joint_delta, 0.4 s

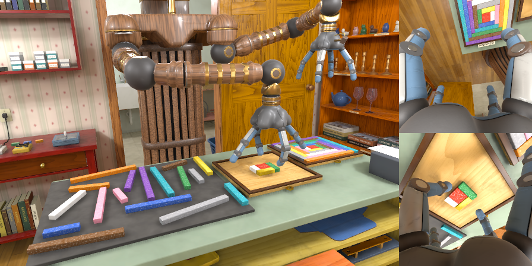R joints 4 83 -90 81 83 -88 74, 668 162 64, 1 0 -100, 100 5 1, 90, tips 0 -56 179, 142 0 161, 0 54 179, -142 0 161. L joints 97 103 -76 118 108 -96 148, 465 554 297, 0 0 -100, 57 -82 0, 195, tips 0 110 179, 110 0 179, 0 -110 179, -110 0 179. Torso joints 319. Camera 1461 -349 418, -91 30 -27, 32 95 -4

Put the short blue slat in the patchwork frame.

R584512495559514494376502t500499500i504500497m500502500r497500497
